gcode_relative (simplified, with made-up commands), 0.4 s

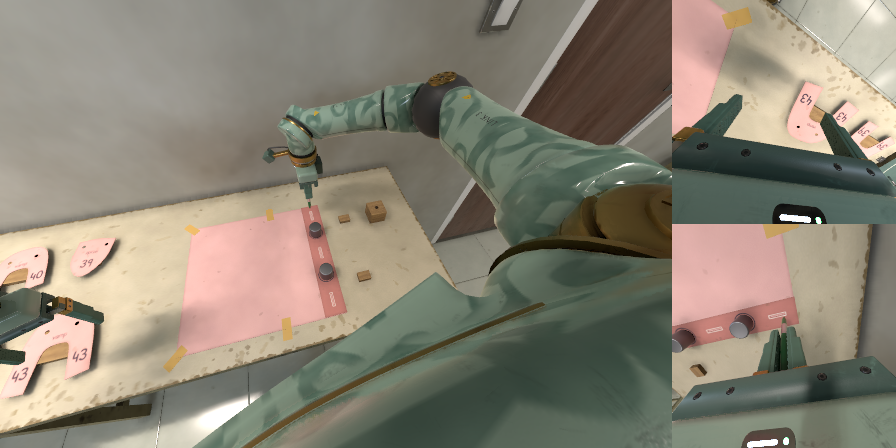R 556 -231 98, 1 0 -100, 95 -32 1, 10. L 458 339 139, 0 0 -100, 0 100 0, 110. Base. Head -33 54. Camera 115 -40 599, 49 -32 -81, -55 -84 0

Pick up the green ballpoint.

T1 G91 G1 X-0.9 Y-0.2 Z-13.6 A0.0 B0.0 C-0.5 S0.0
